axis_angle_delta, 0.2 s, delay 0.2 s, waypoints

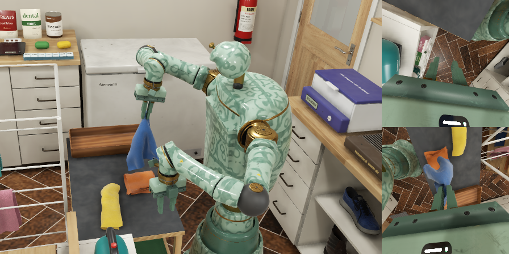R 402 -89 308, 16 -1 -99, 99 1 16, 8. L 402 296 169, 0 0 -100, -98 -17 0, 31. Base. Camera 712 1372 1132, -28 -82 -50, -96 28 8

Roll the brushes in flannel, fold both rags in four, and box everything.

right position: 0.2 3.3 0.0; rotation: 0.10 0.99 0.06 3.8; gripper: 0.6
left position: 0.0 0.0 -0.1; rotation: 0.27 0.21 0.94 0.7
base: 0.0 0.0 0.0
